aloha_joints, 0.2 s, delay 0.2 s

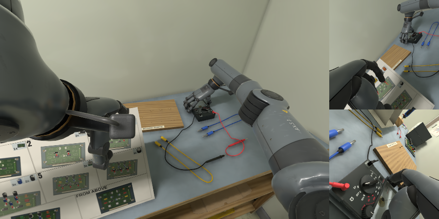R joints 69 50 -55 27 117 -85 -109, 678 -407 21, 22 -1 -98, -2 100 -1, 96, tips 17 -21 117, 30 113 120, 6 115 120, -19 115 116. L joints 103 69 -54 131 -86 87 -110, 335 12 283, 0 1 -100, -94 34 1, 29, tips 17 -15 108, 27 -77 109, 6 -44 75, -13 -40 67. Torso joints 600. Base. Head -18 39. Camera 132 -27 516, 74 -25 -63, -32 -95 0
[1.791, 1.200, -0.941, 2.287, -1.495, 1.523, -1.924, 0.30, 0.017, -0.015, 0.108, 0.027, -0.077, 0.109, 0.006, -0.044, 0.075, -0.013, -0.040, 0.067, 1.209, 0.867, -0.963, 0.470, 2.039, -1.486, -1.895, 1.00, 0.017, -0.021, 0.117, 0.030, 0.113, 0.120, 0.006, 0.115, 0.120, -0.019, 0.115, 0.116, 0.600, 0.000, 0.000, 0.000, -0.321, 0.679]

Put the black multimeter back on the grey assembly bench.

[1.788, 1.200, -0.943, 2.292, -1.499, 1.520, -1.921, 0.30, 0.017, -0.015, 0.108, 0.027, -0.077, 0.109, 0.006, -0.044, 0.075, -0.013, -0.041, 0.067, 1.218, 0.902, -0.991, 0.519, 2.069, -1.485, -1.867, 1.00, 0.016, -0.022, 0.117, 0.030, 0.117, 0.118, 0.006, 0.115, 0.120, -0.019, 0.114, 0.117, 0.602, 0.000, 0.000, 0.000, -0.322, 0.679]
